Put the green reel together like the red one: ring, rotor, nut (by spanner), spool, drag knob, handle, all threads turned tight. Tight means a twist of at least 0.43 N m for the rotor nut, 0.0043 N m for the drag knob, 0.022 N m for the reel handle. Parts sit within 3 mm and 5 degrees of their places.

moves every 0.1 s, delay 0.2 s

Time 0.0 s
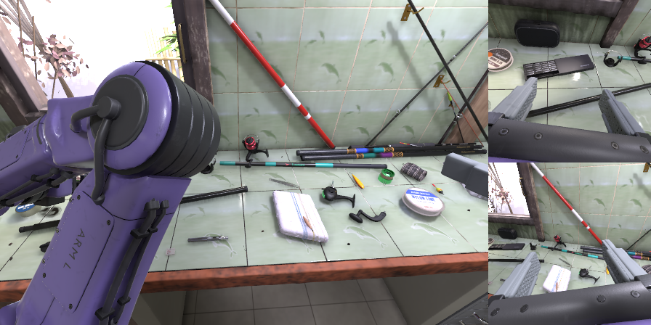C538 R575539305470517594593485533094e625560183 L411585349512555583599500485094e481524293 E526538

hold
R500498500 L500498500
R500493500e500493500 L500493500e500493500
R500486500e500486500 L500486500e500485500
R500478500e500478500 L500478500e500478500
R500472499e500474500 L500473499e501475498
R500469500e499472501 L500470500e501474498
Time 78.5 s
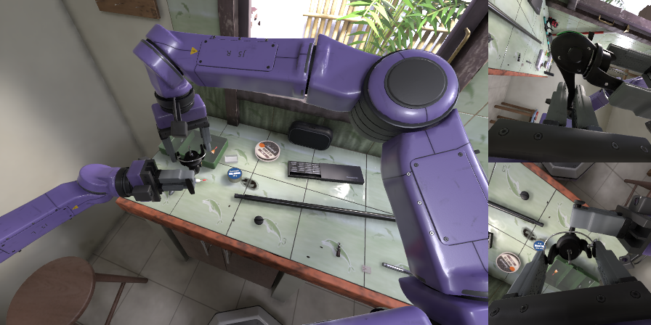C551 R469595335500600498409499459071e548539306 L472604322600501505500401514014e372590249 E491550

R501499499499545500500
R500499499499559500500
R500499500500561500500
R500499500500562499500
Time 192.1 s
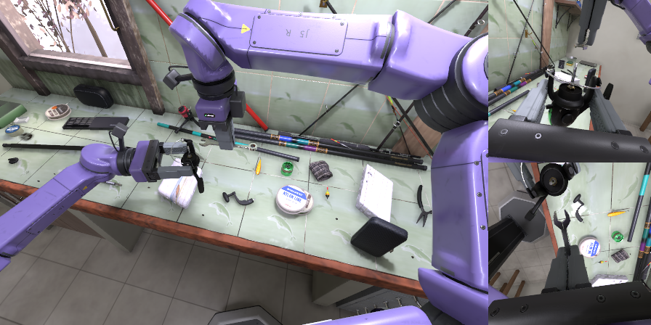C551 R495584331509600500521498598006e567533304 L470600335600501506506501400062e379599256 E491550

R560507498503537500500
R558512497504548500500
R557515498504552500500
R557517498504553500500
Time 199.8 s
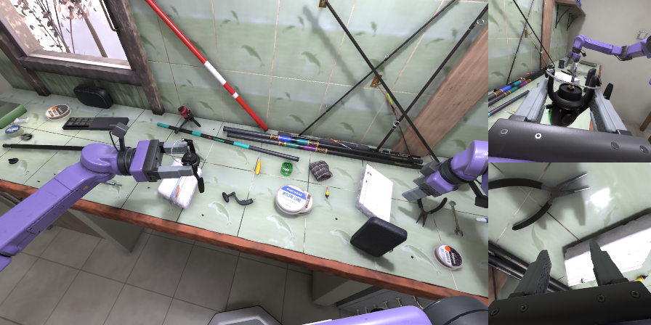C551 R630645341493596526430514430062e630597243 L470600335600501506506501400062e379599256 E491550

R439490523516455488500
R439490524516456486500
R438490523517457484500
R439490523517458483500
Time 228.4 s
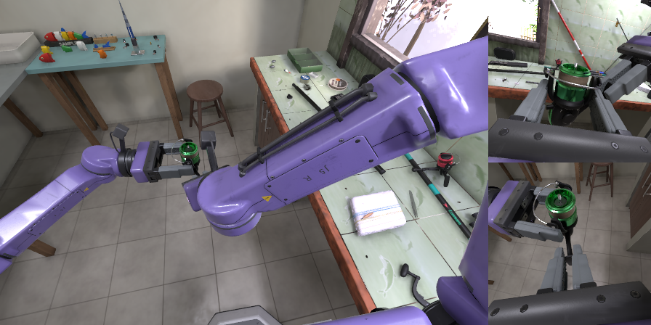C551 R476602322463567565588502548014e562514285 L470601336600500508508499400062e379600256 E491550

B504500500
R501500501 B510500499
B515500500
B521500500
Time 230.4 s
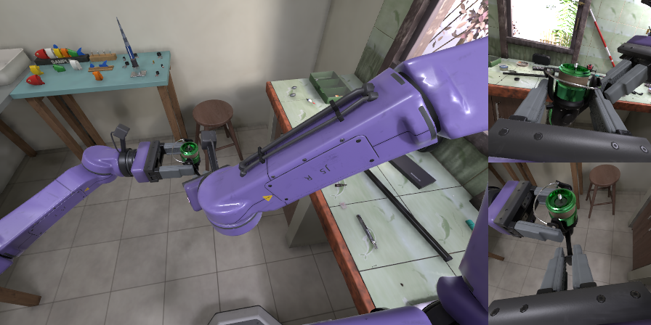C551 R476603322463567564588502548014e563514285 L470601336600500508508499400062e379600256 E491550

B576500500
B577500500
B577500500
B576500500
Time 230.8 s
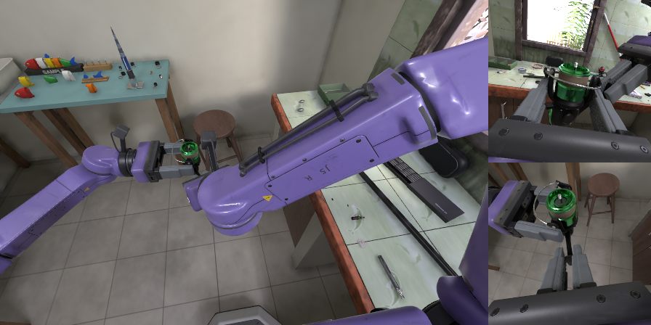C551 R476603322463567564588502548014e563514285 L470601336600500508508499400062e379600256 E491550

B575500500
B574500500
B573500500
B572500501
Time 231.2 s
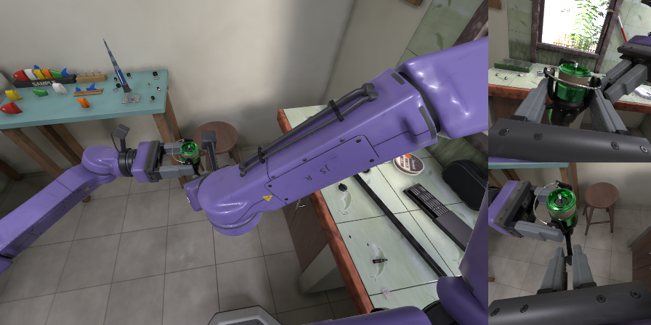C551 R476603322463567564588502548014e563514285 L470601336600500508508499400062e379600256 E491550

B570500501
B567500500
B564500500
B561500500
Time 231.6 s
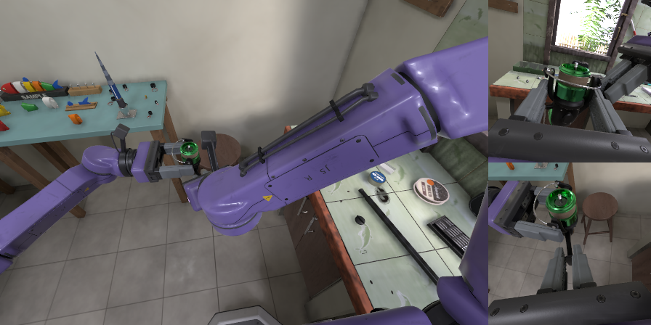C551 R476603322463567564588502548014e563514285 L470601336600500508508499400062e379600256 E491550

B558500500
B554500500
B551500500
B547500500
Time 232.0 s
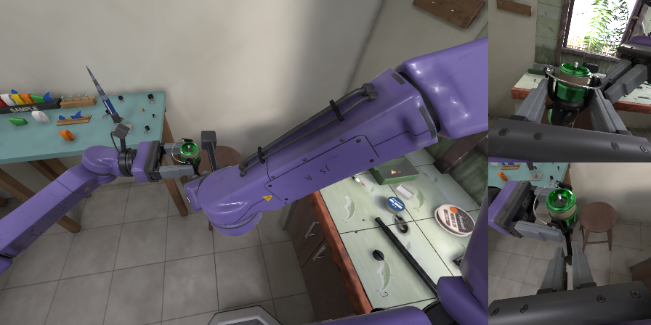C551 R476603322463567564588502548014e563514285 L470601336600500508508499400062e379600256 E491550

B542500500
B537500500
B533500500
B528500500
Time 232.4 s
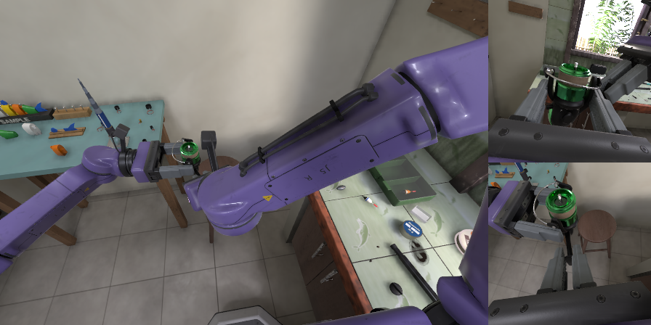C551 R476603322463567564588502548014e563514284 L470601336600500508508499400062e379600256 E491550

B523500501
B518500501
B513500500
B507500500
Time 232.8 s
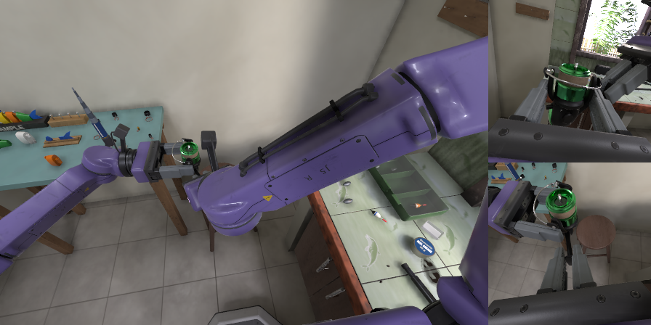C551 R476603322463567564588502548014e563514284 L470601336600500508508499400062e379600256 E491550

B503500499
B500500495
B500500487
B500500478
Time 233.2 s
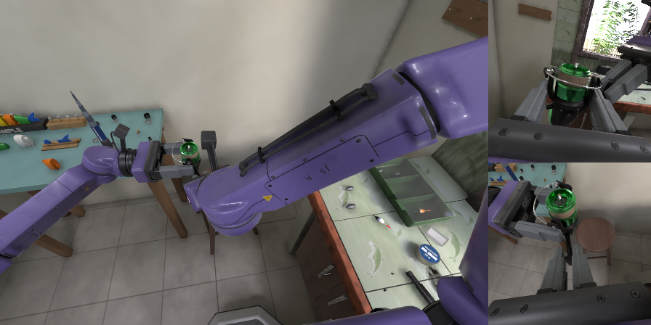C551 R476603322463567564588502548014e563514285 L470601336600500508508499400062e379600256 E491550

B500500469
R502500501500501500500 L502500501 B500500461
B500500454
B500500448
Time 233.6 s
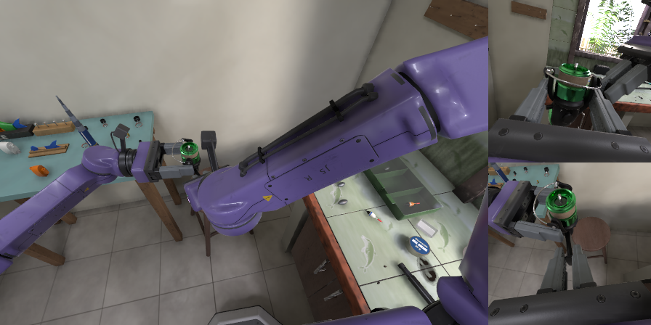C551 R476603322463567564588501548014e563514285 L470601336600500508508499400062e379600256 E491550

L501499500 B500500442
B500500436
B500500430
B500500426
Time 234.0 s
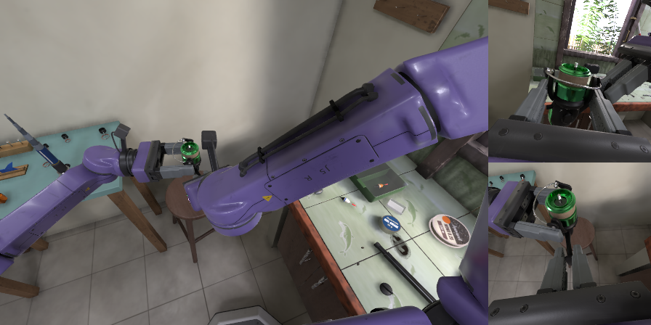C551 R477603322464567565588501548014e563514285 L471601336600500508508499400062e379600256 E491550

B500500422
L501499499 B500500419
R501500500 B500500417
B500500416
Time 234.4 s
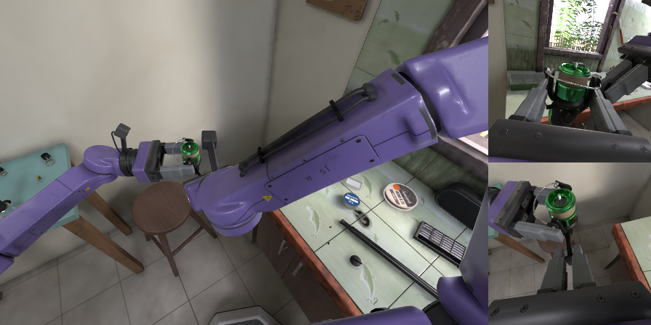C551 R477602322464567565588502547014e565514283 L471601336600500508508499400062e380600260 E491550

B500500415
B500500415
B500500416
B500500418
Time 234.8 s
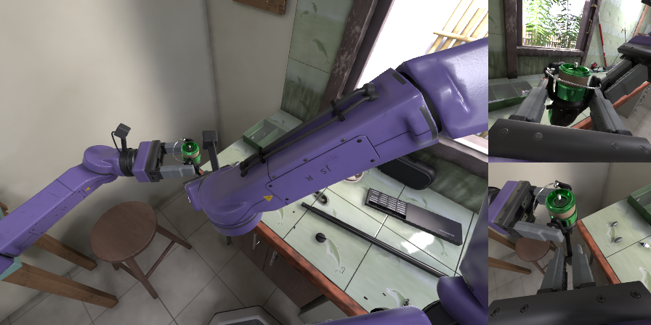C551 R477603322464567565588502548014e563514285 L471601336600500508508499400062e379600256 E491550

B500500421
B500500425
B500500430
B500500435
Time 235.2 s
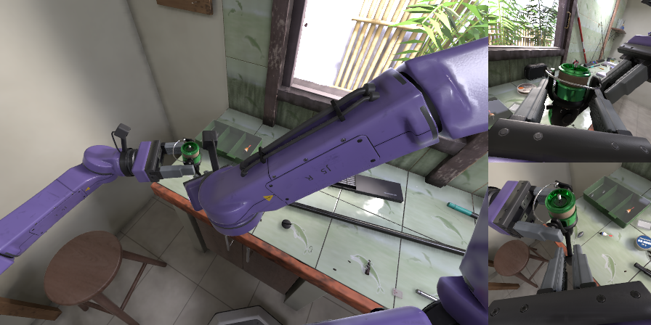C551 R477603322464567565588502548014e563514285 L471601336600500508508499400062e379600256 E491550

B500500440
R499500499 B500500446
B500500453
B500500461
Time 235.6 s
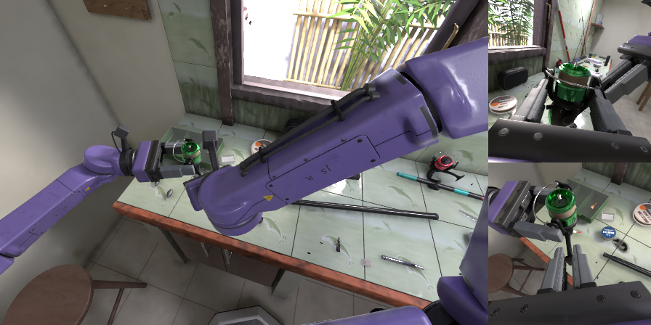C551 R477603322464567565588502548014e563514285 L471601336600500508508499400062e379600256 E491550

B500500469
L499500499 B500500476
R499500500 B500500484
R499500500 L498499499
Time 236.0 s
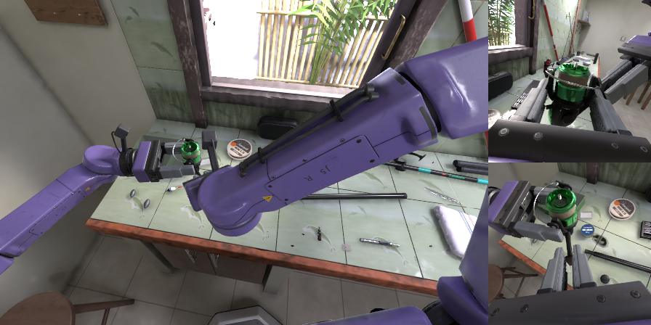C551 R477602322464567565588502547014e562514285 L471601336600500508508499400062e379600256 E491550

L499499500
hold
hold
hold
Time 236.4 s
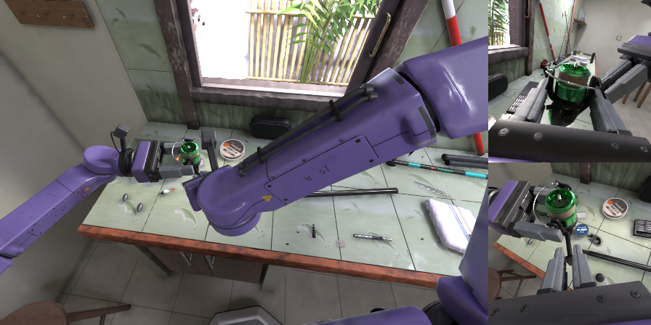C551 R476603322464567565588502548014e562514285 L470601336600500508508499400062e379600256 E491550

R501500500500500500520
hold
hold
hold
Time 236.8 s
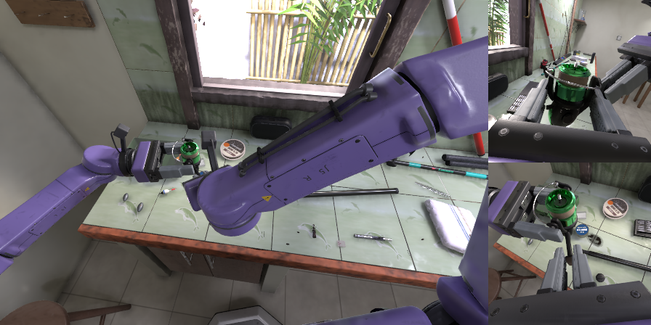C551 R476603322464567565588502547014e562514285 L470601336600500508508499400062e379600256 E491550

hold
hold
hold
hold
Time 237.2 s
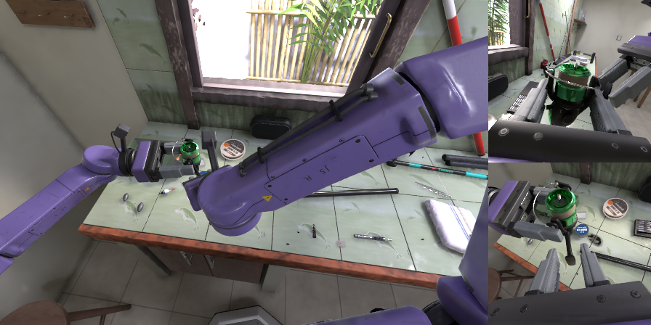C551 R476603322464567565588502548034e562514285 L471601336600500508508499400062e379600256 E491550

R505493489
R511487478
R516483470
R518487471500499498500e523495489 L499499498
R523505483497491489500e525505502 L492498498
